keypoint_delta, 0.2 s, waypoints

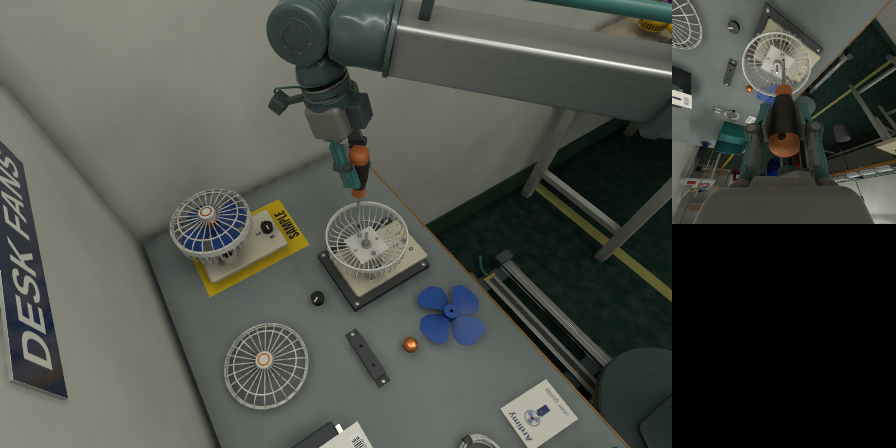R 13 449 417, 26 96 -10, 41 -1 91, 32. Base. Camera 1518, -3 82 57, 100 4 0

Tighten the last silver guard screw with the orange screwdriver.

R501503500513500529487500471 B501500500
